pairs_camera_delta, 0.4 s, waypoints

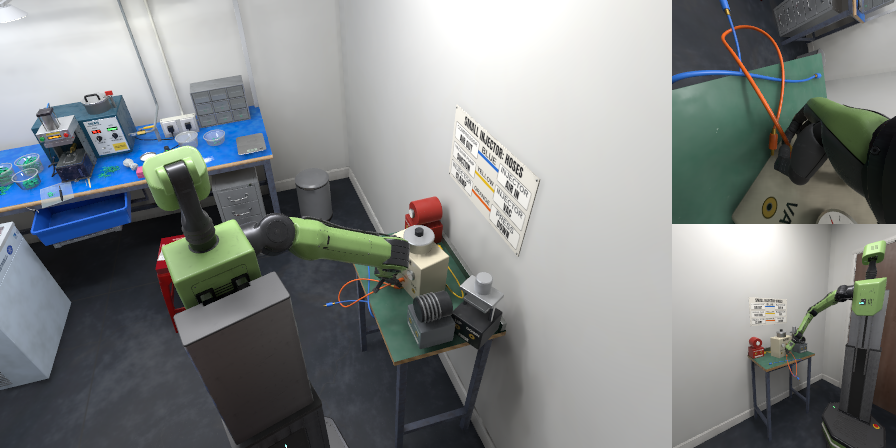R 240 232 1689, 65 54 53, -43 -32 84, 0, tips 18 36 104, 20 52 105, 7 45 63, -10 43 56. Base. Camera 2131, -7 -76 -65

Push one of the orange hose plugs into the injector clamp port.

position x=+9 y=-4 z=-3 rotation rx=-0.5 ry=+0.1 rz=-0.1 thumb thumb_x=+3 thumb_y=+23 thumb_z=-14 index index_x=+4 index_y=-19 index_z=-12 middle middle_x=+0 middle_y=+0 middle_z=+0 ring ring_x=+0 ring_y=+0 ring_z=+0 | base forward=+0 left=+0 turn_left=+0.0
